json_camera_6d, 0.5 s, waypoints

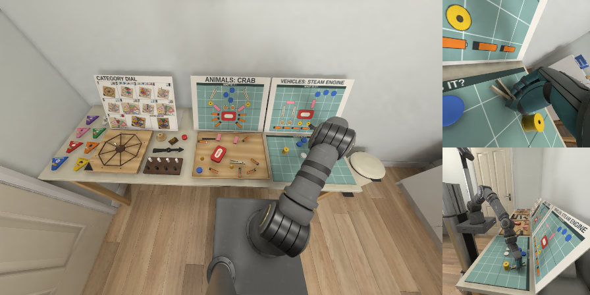R 566 -23 834, 0 56 83, 91 -35 23, 10, tips 12 29 104, 17 51 105, 3 51 105. Base. Camera 699, 0 -56 -83
{"arm": {"position": [0.566, -0.023, 0.834], "rotation": [-0.423, -0.751, 0.507, 0.906, -0.353, 0.234], "gripper": 0.010, "thumb": [0.012, 0.029, 0.104], "index": [0.017, 0.051, 0.105], "middle": [0.003, 0.051, 0.105]}, "base": [0.000, 0.000, 0.000]}

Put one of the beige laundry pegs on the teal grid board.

{"arm": {"position": [0.566, -0.022, 0.834], "rotation": [-0.423, -0.750, 0.508, 0.906, -0.352, 0.235], "gripper": 0.013, "thumb": [0.012, 0.027, 0.104], "index": [0.017, 0.053, 0.105], "middle": [0.003, 0.053, 0.105]}, "base": [0.000, 0.000, 0.000]}
